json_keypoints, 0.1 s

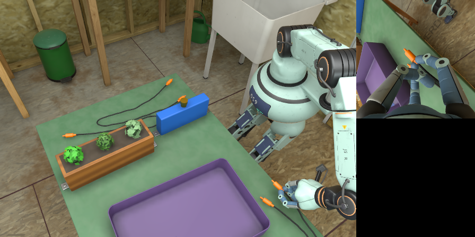R 257 418 854, 12 -62 -78, -18 76 -63, 15, tips 0 28 101, 9 3 142, -9 3 142. Base. Camera 788 649 1723, -30 -57 -77, -91 42 4
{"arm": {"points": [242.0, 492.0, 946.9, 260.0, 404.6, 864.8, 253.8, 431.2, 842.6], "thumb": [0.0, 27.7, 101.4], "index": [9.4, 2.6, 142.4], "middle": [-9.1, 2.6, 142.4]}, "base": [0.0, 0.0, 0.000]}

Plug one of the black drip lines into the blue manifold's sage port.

{"arm": {"points": [274.8, 435.6, 964.9, 269.2, 359.2, 872.0, 268.2, 376.4, 860.2], "thumb": [0.0, 28.4, 101.4], "index": [-0.7, 2.1, 137.7], "middle": [0.9, 2.1, 137.6]}, "base": [0.0, -0.1, 0.000]}
